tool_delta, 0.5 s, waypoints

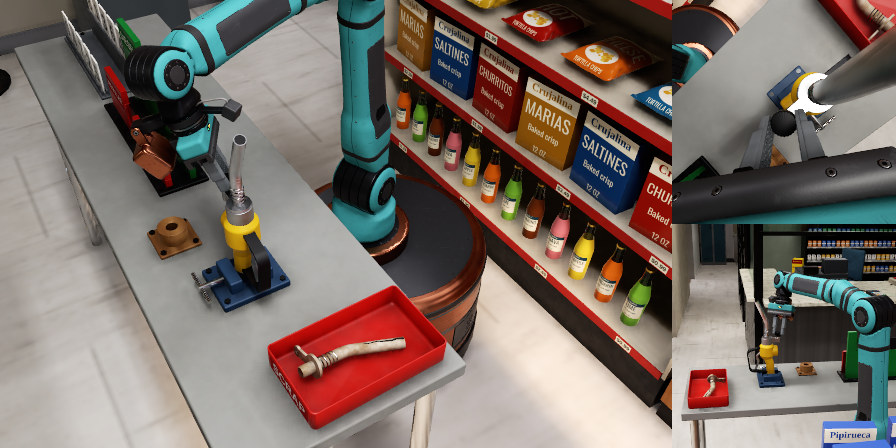R -202 753 940, 34 94 1, 4 -1 -100, 26. Camera 1789, -1 68 74, 100 1 0

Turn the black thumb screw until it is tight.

R501498500459499616490
